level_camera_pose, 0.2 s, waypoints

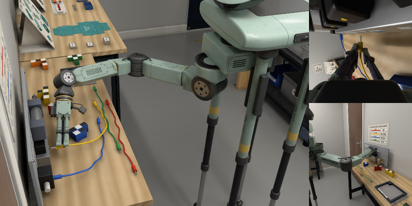R -317 905 1051, 6 60 -80, -20 79 58, 13. Base. Camera 973, 1 57 82, 100 -2 0
R421726513506560420480579558013 B500500500

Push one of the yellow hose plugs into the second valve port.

R420726513505560420481579558000
